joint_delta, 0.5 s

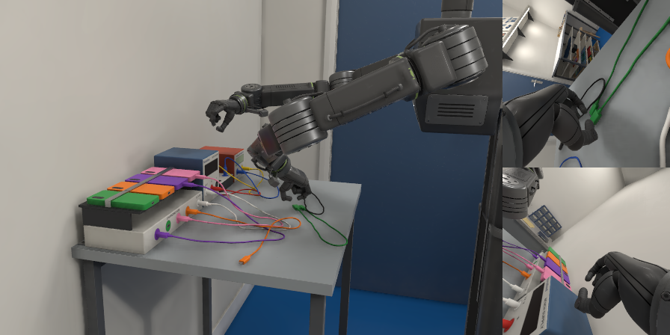R joints 64 35 -66 58 142 -49 -92, 665 -123 1029, 33 54 -77, 17 77 61, 7, tips 15 26 90, 15 53 92, 6 36 62, -9 34 55, -18 33 50. L joints 65 17 -98 80 115 -52 -113, 415 -77 849, 18 -38 -91, 87 50 -3, 6, tips 15 -26 90, 15 -53 92, 5 -36 62, -8 -34 55, -18 -33 50. Torso joints 783. Base. Camera 178 1184 1255, 27 -93 -24, -96 -28 1

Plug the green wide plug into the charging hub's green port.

R500499500499500499499501t500500500i500501500m500500500r500500500l500500500 L463499496483484515476501t500500500i500500500m500500500r500500500l500500500 B500500500
